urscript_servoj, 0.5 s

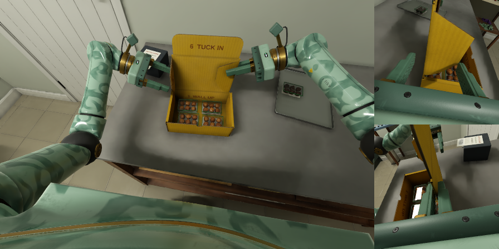R joints 64 31 -52 71 143 -83 -50, 573 -73 178, -7 92 -38, 100 6 -2, 7. L joints 40 12 0 81 123 -122 -29, 543 133 141, 3 -93 -38, -100 -3 1, 76. Torso joints 277. Base. Head 8 61. Camera 156 9 534, 48 7 -87, 14 -99 0
servoj([1.1228, 0.5329, -0.9021, 1.2369, 2.5044, -1.4459, -0.8732]) # right
rq_move(239) # right
servoj([0.6911, 0.2134, 0.0053, 1.4081, 2.1388, -2.1240, -0.5029]) # left
rq_move(79) # left
set_torso([0.277])
set_base([0.000, 0.000, 0.0000])
set_head([0.1411, 1.0613])

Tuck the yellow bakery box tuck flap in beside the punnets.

servoj([1.1222, 0.5341, -0.9017, 1.2399, 2.5028, -1.4420, -0.8717]) # right
servoj([0.9176, 0.3459, -0.1427, 1.4962, 2.1277, -2.2066, -0.2766]) # left
rq_move(158) # left
set_base([0.000, 0.000, -0.0004])
